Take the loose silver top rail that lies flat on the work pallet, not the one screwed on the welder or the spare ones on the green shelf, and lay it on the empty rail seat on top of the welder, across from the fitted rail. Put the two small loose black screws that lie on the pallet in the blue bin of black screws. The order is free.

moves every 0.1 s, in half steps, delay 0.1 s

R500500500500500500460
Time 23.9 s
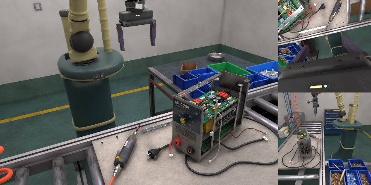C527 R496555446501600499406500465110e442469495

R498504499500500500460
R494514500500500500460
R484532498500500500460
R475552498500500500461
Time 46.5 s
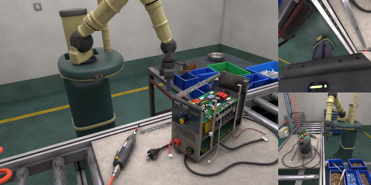C527 R532628501501600501490501400007e496499499

R579490571500484500500
R579492571501484498500
R581494569501486498500
R583496570500488500500
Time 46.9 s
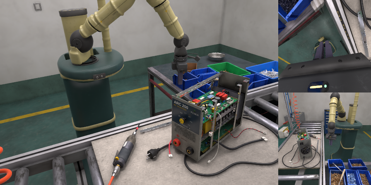C527 R550626516501600501503501400007e502504507

R579500571500488500500
R577504570500488500500
R578510568500490500500
R573524564501494498500
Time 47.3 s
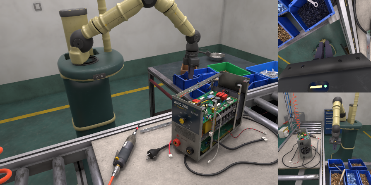C527 R568627531500600501511501401007e510515516

R566540558
R557558548
R550574539
R535584527
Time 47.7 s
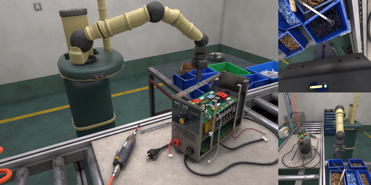C527 R581637543500600501513501401007e517533525

R519586517
R511574510
R507556505
R504536501
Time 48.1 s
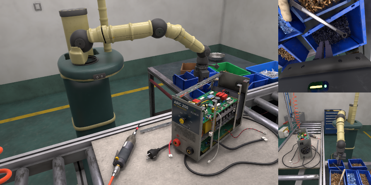C527 R586654547501600501513501401007e521554530

R501522498
R501508498
hold
hold
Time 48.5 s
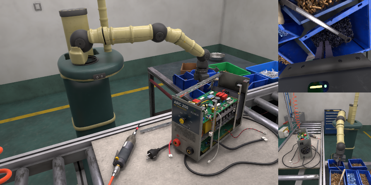C527 R586658547501600501513501401007e521559530

hold
hold
hold
hold
hold
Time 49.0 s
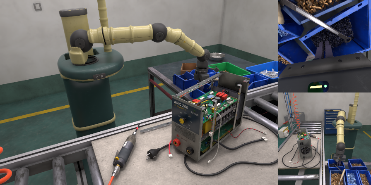C527 R586658547501600501513501401007e521559530

hold
hold
hold
hold
hold
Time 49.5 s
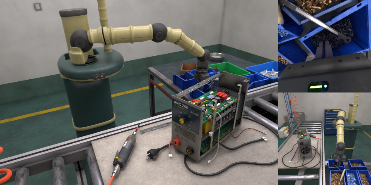C527 R586658546501600501513501401007e521559530

R499500502
hold
hold
hold
